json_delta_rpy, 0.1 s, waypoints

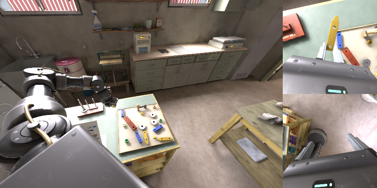R 450 -468 1203, 0 0 -100, 0 -100 0, 110. L 430 552 941, 30 16 -94, 41 -91 -3, 23. Base. Head 35 41. Camera 119 48 1549, 61 43 -66, 57 -82 0

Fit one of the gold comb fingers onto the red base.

{"right": {"position": {"x": 0.4, "y": 0.3, "z": -0.9}}, "left": {"position": {"x": 3.8, "y": 21.5, "z": 13.1}, "rotation": {"roll": 0.3, "pitch": 0.2, "yaw": 13.7}, "grip": 0.00}, "base": {"forward": 0.0, "left": 0.0, "turn_left": -0.1}, "head": {"pan": -0.5, "tilt": 0.0}}
